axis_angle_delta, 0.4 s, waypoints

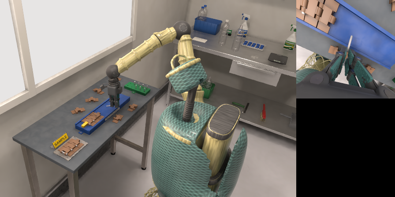R 556 -93 93, -6 -2 -100, 23 -97 1, 8. Base. Camera -268 1087 1100, 38 -75 -55, -86 -50 9

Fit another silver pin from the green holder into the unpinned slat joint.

position: -2.4 7.9 -1.8; rotation: 0.17 -0.86 -0.48 16.4; gripper: 0.0
base: 0.0 0.0 0.0
